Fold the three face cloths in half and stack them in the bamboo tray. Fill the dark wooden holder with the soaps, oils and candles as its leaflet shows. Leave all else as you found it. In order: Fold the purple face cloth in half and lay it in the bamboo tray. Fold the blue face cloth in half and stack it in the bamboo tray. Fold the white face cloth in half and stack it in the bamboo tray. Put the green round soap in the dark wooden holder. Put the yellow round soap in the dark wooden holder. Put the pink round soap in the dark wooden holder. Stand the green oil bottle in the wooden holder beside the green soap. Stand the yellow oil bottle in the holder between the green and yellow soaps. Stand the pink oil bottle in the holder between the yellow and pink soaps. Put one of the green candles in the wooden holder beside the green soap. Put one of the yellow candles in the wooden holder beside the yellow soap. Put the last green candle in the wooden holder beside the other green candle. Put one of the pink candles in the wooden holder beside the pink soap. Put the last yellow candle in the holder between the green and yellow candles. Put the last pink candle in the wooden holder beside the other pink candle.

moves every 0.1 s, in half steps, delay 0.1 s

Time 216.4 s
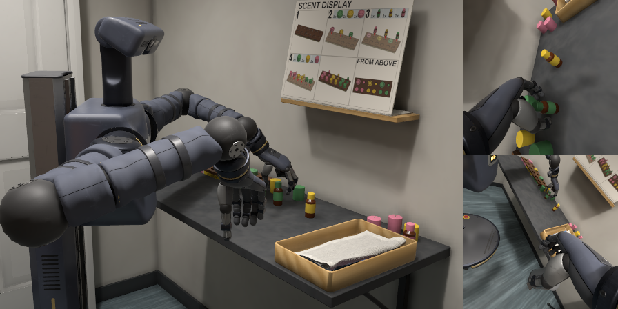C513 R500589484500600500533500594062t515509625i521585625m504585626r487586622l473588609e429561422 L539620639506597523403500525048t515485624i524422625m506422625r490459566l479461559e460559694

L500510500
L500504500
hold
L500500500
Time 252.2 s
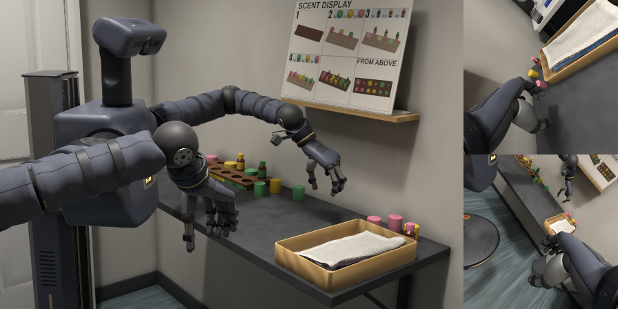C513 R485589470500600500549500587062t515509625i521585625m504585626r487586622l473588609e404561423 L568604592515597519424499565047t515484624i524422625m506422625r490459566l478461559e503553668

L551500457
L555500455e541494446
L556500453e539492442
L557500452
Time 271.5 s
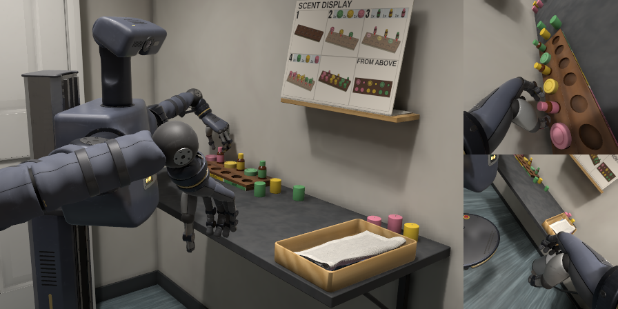C513 R485589470500600500549500587062t515509625i521585625m504585626r487586622l473588609e404561423 L491611747515597519420500561042t515482624i524425625m506425625r490460566l479461560e423577692

L492474494
L493478496
L495484497
L497492498
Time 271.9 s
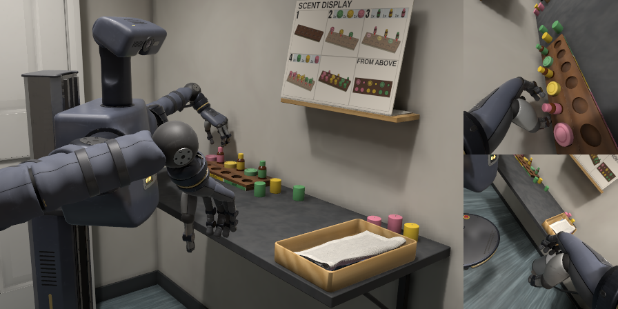C513 R485589470500600500549500587062t515509625i521585625m504585626r487586622l473588609e404561423 L489605745515597519420500561043t515482624i524424625m506424625r490460566l479461560e421576692

hold
hold
L503500485500498500500t500502500i500499500m500499500
L507500468500496500500t500503500i500498500m500498500
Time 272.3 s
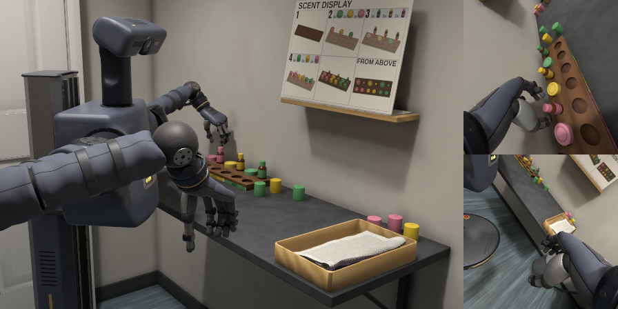C513 R485589470500600500549500587062t515509625i521585625m504585626r487586622l473588609e404561423 L489604745515597519420500561043t515482624i524424625m506424625r490460566l479461560e421576692

L506498456500494500500
L507498447500492500500t501503500i499497500m500498500e465524484
L510500439498492499500
L512500436498490499500i500498500m500498500
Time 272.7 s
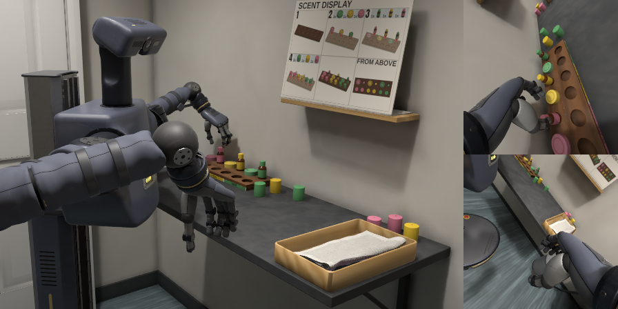C513 R485589470500600500549500587062t515509625i521585625m504585626r487586622l473588609e404561423 L490604735513597520417500556049t515485624i524421625m506422625r490460566l479461560e412581689

L513500431500490500500t500501500
L512500429500490500500t500502500i500498500m500498500
L514500430498490499500
L517500432498492499500t500502500i500498500m500498500
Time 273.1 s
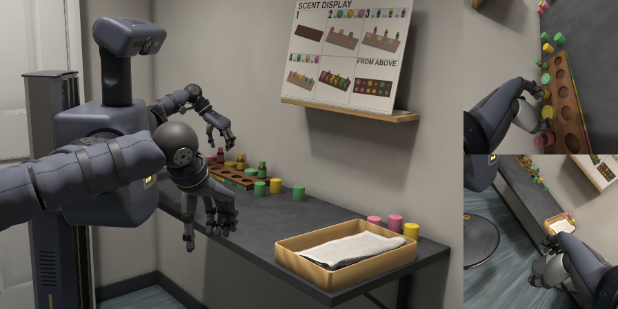C513 R485589470500600500549500587062t515509625i521585625m504585626r487586622l473588609e404561423 L493604719512597521413500550052t515487624i524419625m506420625r490460566l479461560e405583685

L520500439500492500500e487508491
L522500442500492500500t500501500
L524500444498492499500
L527500443498492499500
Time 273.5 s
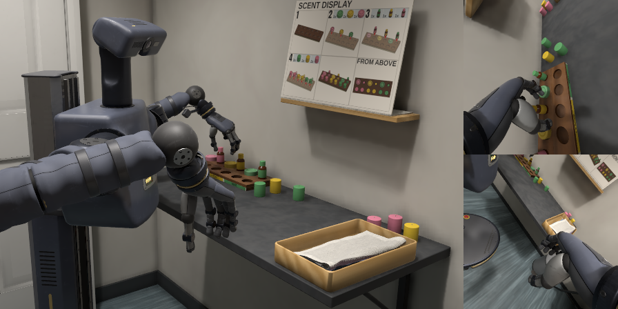C513 R485589470500600500549500587062t515509625i521585625m504585626r487586622l473588609e404561423 L497604706511597522410500544055t515488624i524418625m506418625r490460566l479461560e402583683

L531502444500492500500
L534502443500494500500e512496508
L536504440498492499500e518498510
L537504438498492499500e518490512
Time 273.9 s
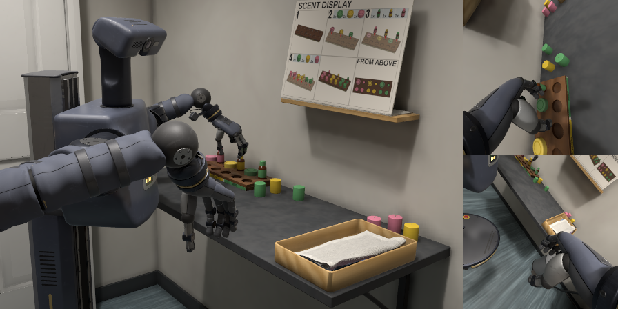C513 R485589470500600500549500587062t515509625i521585625m504585626r487586622l473588609e404561423 L503604695509597523408500539055t515488624i524418625m506418625r490460566l479461560e404582684

L537506438500492500500e526490515
L539508439500492500500
L538508441500494500500
L536508443500494500500
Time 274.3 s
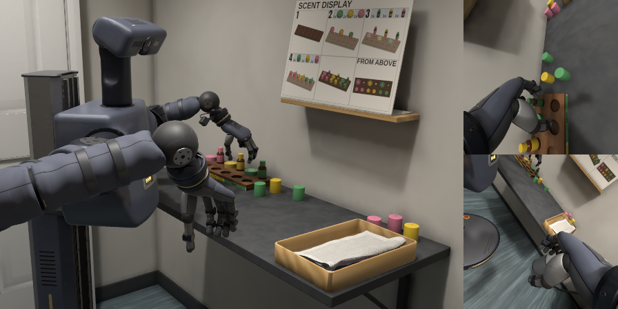C513 R485589470500600500549500587062t515509625i521585625m504585626r487586622l473588609e404561423 L511606681508597523406500533055t515488624i524418625m506418625r490460566l479461560e409580687

L535508444500492500500
L535508449498494499500
L530510455498494499500
L527510460e543494512
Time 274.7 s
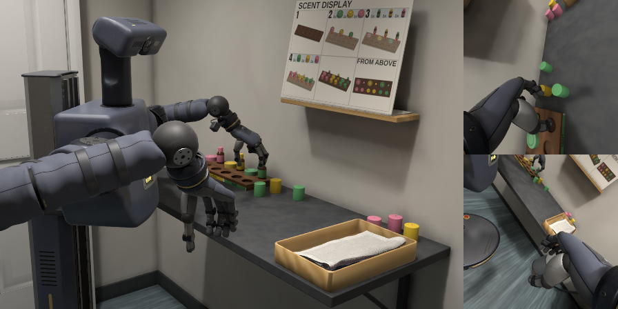C513 R485589470500600500549500587062t515509625i521585625m504585626r487586622l473588609e404561423 L519608668507597523404500528055t515488624i524418625m506418625r490460566l479461560e421575692

L522510467500496500500
L519510472501496498500
L513512480
L508512488
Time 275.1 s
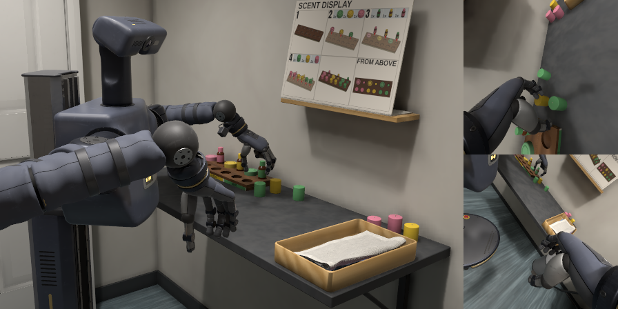C513 R485589470500600500549500587062t515509625i521585625m504585626r487586622l473588609e404560423 L524610661506597523403500525055t515488624i524418625m506418625r490460566l479461560e428573694

L503514495
L501516498
L502520501500500500500
L501524503
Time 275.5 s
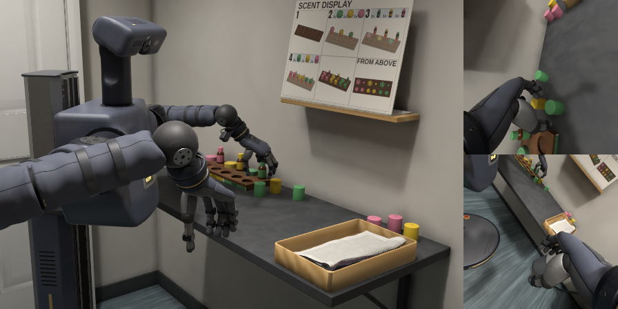C513 R485589470500600500549500587062t515509625i521585625m504585626r487586622l473588609e404560423 L524613660506597523403500525055t515488624i524418625m506418625r490460566l479461560e428573694

L502526501
L502526501
L502524501
L502522501
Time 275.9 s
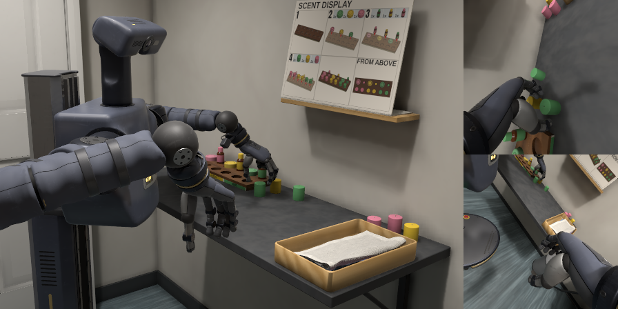C513 R485589470500600500549500587062t515509625i521585625m504585626r487586622l473588609e404560423 L525619660506597523403500525055t515488624i524418625m506418625r490460566l479461560e428572694

L502516501
L500512500
L500506500
hold
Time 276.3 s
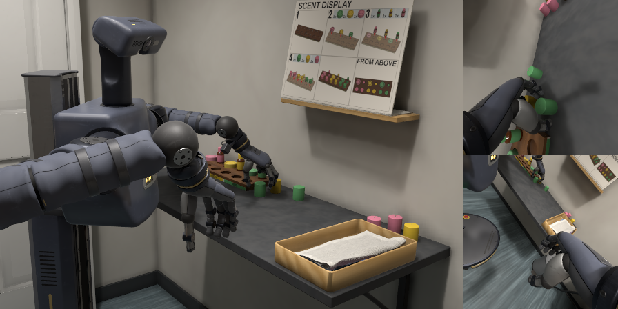C513 R485589470500600500549500587062t515509625i521585625m504585626r487586622l473588609e404560423 L525623660506597523403500525055t515488624i524418625m506418625r490460566l479461560e429572694

hold
Lt500496500i500504500m500504500
Lt500495500i500502500m500502500
Lt500497500i500503500m500503500
Lt500496500i500502500m500502500
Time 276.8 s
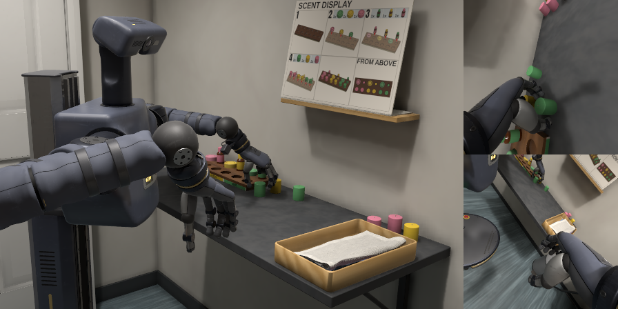C513 R485589470500600500549500587062t515509625i521585625m504585626r487586622l473588609e404560423 L525623660506597523403500525049t515485624i524421625m506421625r490460566l479461560e429572694

Lt500492499i500505499m500505499r500500497l500500498
Lt500496500i500505500m500505500r500500501l500499500
Lt500497500i500502500m500502500r500499500l500499500
Lt500501501i500501501m500501501r500500502l500500501
Lt500497500i500501500m500501500r500499500
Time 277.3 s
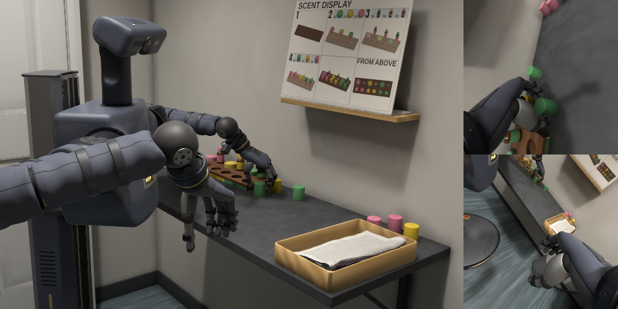C513 R485589470500600500549500587062t515509625i521585625m504585626r487586622l473588609e404560423 L525623660506597523403500525040t515480624i524425626m506425625r490460566l478461560e429572694

Lt500498500i500503500m500503500r500500501
Lt500496499r500500499
Lt500492498i499505499m500505499r500500498l501499498
Lt501487497i499507499m500506498r500500497
Lm500506498r500500497l501499497
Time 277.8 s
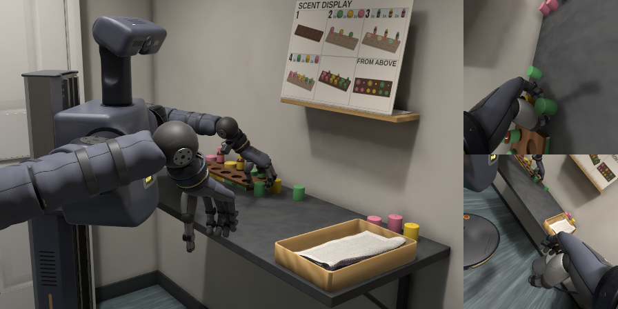C513 R485589470500600500549500587062t515509625i521585625m504585626r487586622l473588609e404560423 L525623660506597523403500525033t515476624i523428625m506428625r490460565l479461559e429572694

Lt501488498i500507499m500507498r500500497
Lr500500497l500500498
Lr500500497l500500498
Ll500500498
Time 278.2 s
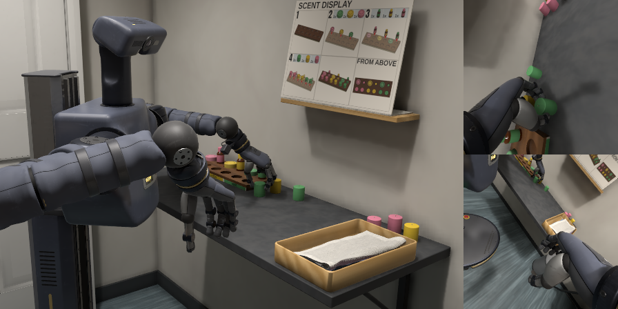C513 R485589470500600500549500587062t515509625i521585625m504585626r487586622l473588609e404560423 L525623660506597523403500525032t515475624i524429625m506429625r490460561l479460556e429572694

Lt501487497r500499497l500499498
hold
Lr500499497l500499498
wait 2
L500492500r500499499l500499498
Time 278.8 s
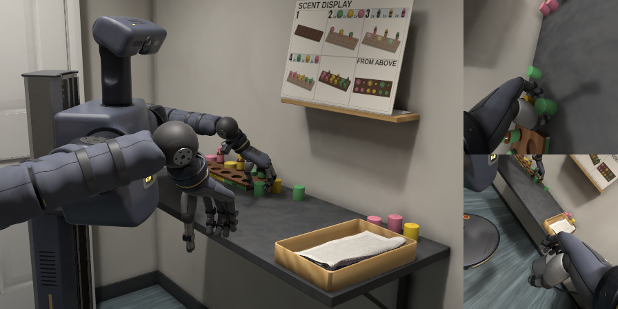C513 R485589470500600500549500587062t515509625i521585625m504585626r487586622l473588609e404560423 L525623660506597523403500525032t515475624i524429625m506429625r490459557l478459552e429572694

L498484499
L498476499e498510499
L497470498
L497470498
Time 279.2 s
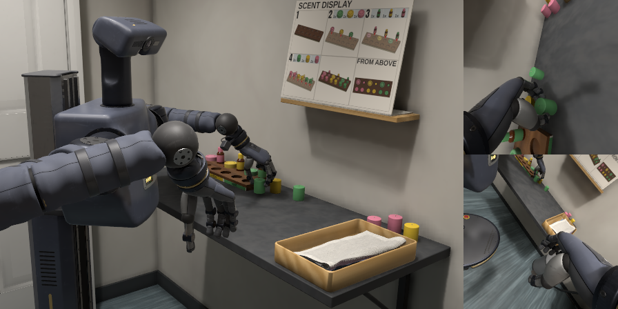C513 R485589470500600500549500587062t515509625i521585625m504585626r487586622l473588609e404560423 L525619660506597523403500525032t515475624i524429625m506429625r490458556l478458551e428572694

L498472499
L498478499
L497484501
L496490507500498500500
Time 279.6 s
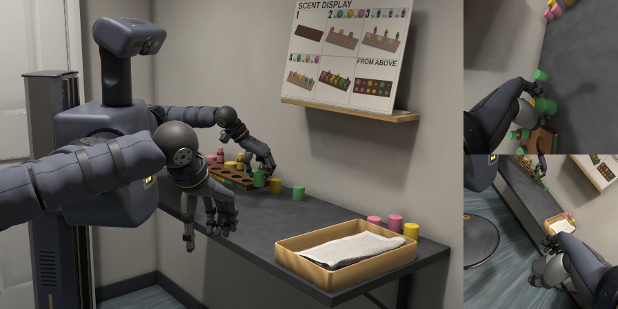C513 R485589470500600500549500587062t515509625i521585625m504585626r487586622l473588609e404561423 L524613660506597523403500525032t515475624i524429625m506429625r490458556l478458551e428573694

L492494516
L481496531500496500500
L474498543500494500500
L469498554500494500500e451516484
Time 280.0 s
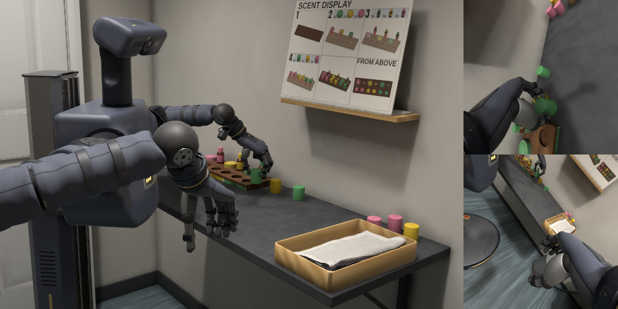C513 R485589470500600500549500587062t515509625i521585625m504585626r487586622l473588609e404561423 L521612666506597524402500522032t515475624i524429625m506429625r490458556l478458551e422574693

L464498560499494502500e446520480
L461496565500492500500e448516477
L461498568500492500500e448514477
L462500566502492501500
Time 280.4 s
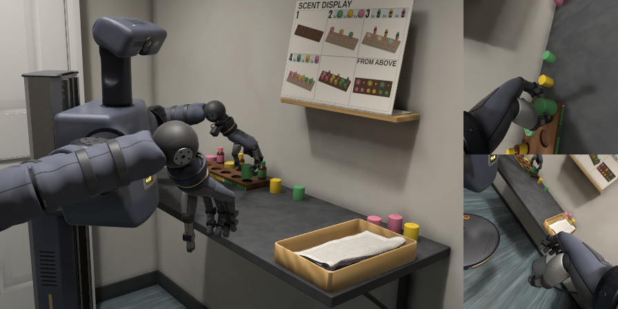C513 R485589470500600500549500587062t515509625i521585625m504585626r487586622l473588609e404561423 L513612680504597523401500517032t515475624i524429625m506429625r490458556l478458551e410578688

L466498564502492501500
L470500559500494500500
L474498550500496500500e480508487
L483498536500496500500
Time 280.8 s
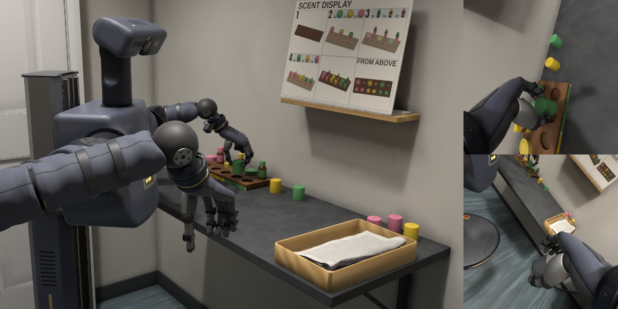C513 R485589470500600500549500587062t515509625i521585625m504585626r487586622l473588609e404561423 L507612692503597524401500512032t515475624i524429625m506429625r490458556l478458551e404579685

L492500526
L500504514
L504508508
L507512504
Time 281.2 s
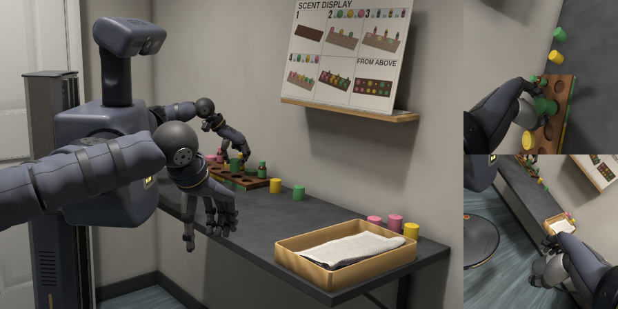C513 R485589470500600500549500587062t515509625i521585625m504585626r487586622l473588609e404561423 L505612697503597524401500511032t515475624i524429625m506429625r490458556l478458551e403579684

L507514504
L505514503
L503510502
hold
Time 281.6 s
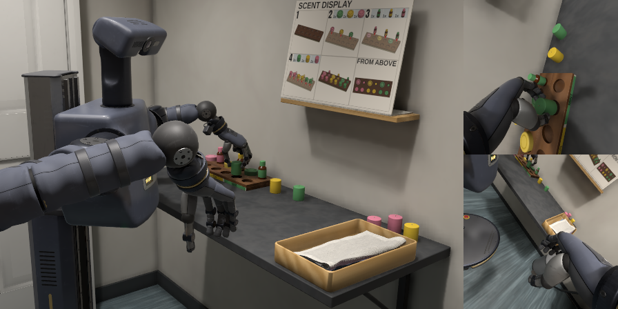C513 R485589470500600500549500587062t515509625i521585625m504585626r487586622l473588609e404561423 L507615698503597524401500511032t515475624i524429625m506429625r490458556l478458551e403579685

L500502500
hold
hold
L500500500
L500502500
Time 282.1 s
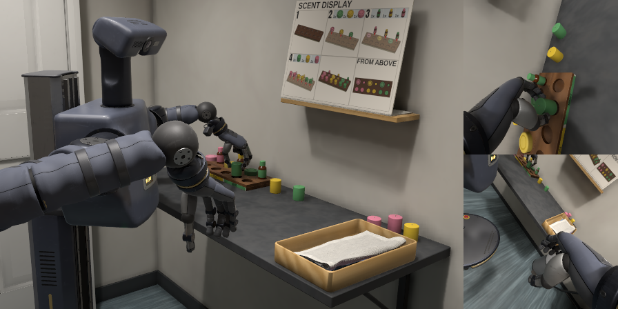C513 R485589470500600500549500587062t515509625i521585625m504585626r487586622l473588609e404561423 L507616698503597524401500511032t515475624i524429625m506429625r490458556l478458551e403579685

L500506500
L500506500
L500506500
L500506500
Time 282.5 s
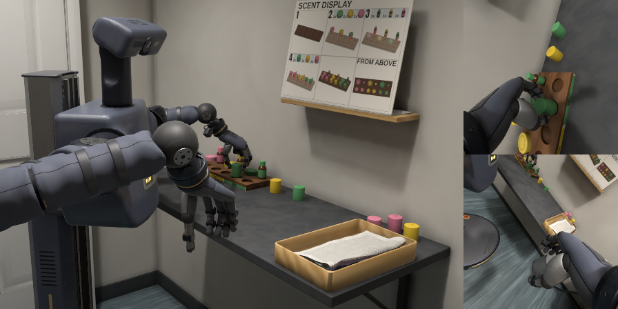C513 R485589470500600500549500587062t515509625i521585625m504585626r487586622l473588609e404561423 L507617698503597524401500511032t515475624i524429625m506429625r490458556l478458551e403579685

L500506500
L500504500
L500504500
L500506500
